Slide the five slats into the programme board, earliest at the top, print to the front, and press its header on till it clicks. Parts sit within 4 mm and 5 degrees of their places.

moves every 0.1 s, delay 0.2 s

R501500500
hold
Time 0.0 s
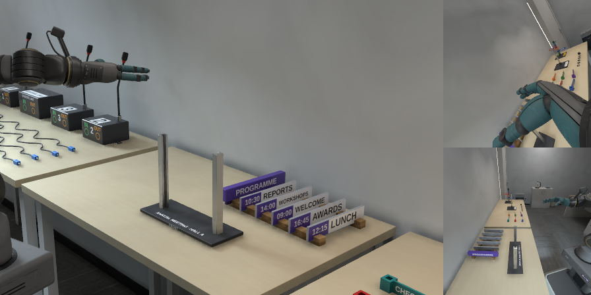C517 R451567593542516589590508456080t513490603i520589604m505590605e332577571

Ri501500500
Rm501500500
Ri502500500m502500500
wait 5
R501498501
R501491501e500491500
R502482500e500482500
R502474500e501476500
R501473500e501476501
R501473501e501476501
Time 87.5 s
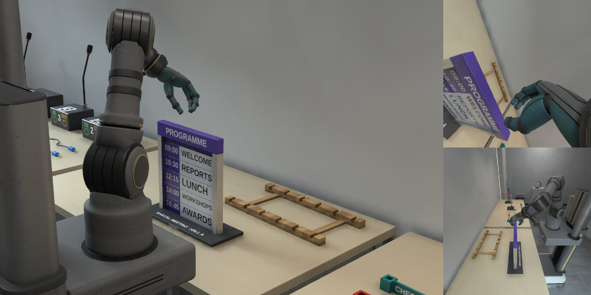C517 R480596635535586462574500567027t512519604i520559605m506558605e459542557

R490481489
R495491495
R499496498
hold
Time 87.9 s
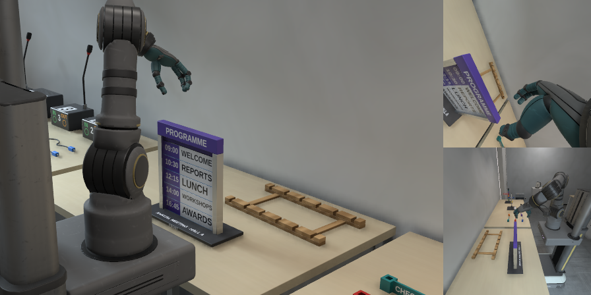C517 R474584629535586462574500567054t512506604i520573605m505572605e456539550

hold
hold
hold
hold
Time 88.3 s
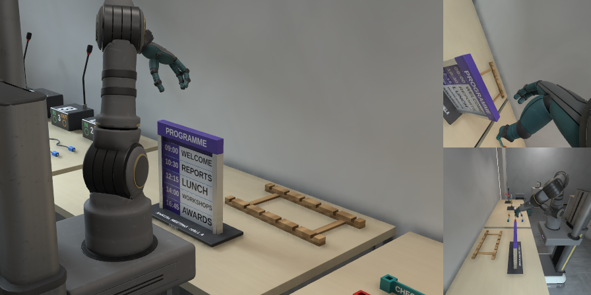C517 R474583628535586462574500567055t512505604i520573605m505573605e456539550

hold
hold
hold
hold
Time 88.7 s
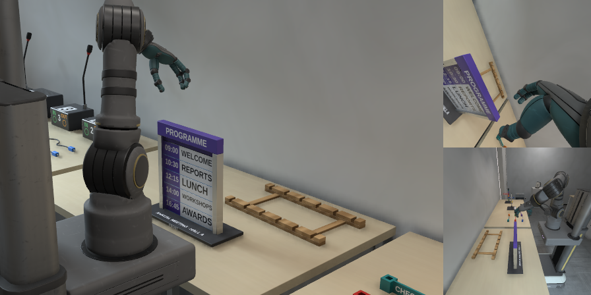C517 R474583628535586462574500567055t512505604i520573605m505573605e456539550

hold
hold
hold
hold
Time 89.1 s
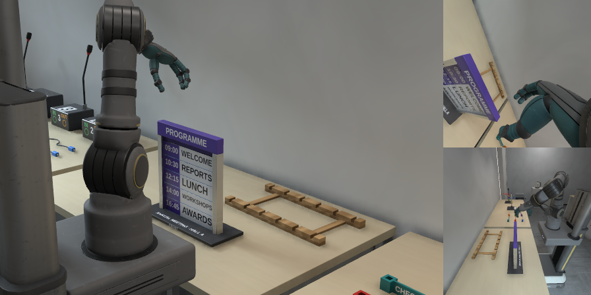C517 R474583628535586461574500567055t512505604i520573605m505573605e456539550

done
